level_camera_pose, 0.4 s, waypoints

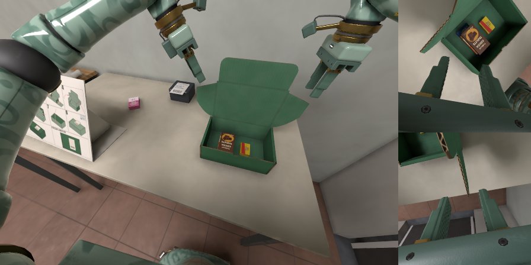R 335 204 355, -1 100 -1, 27 1 96, 40. L -3 178 389, 45 89 -1, 27 -15 -95, 43. Base. Head 12 48. Camera 466, 0 74 67, 100 0 0
R584551339499600499527501596040 L499544347545589499527485405043 B500500500 E500500

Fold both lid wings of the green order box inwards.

L490546358555583490498489401040
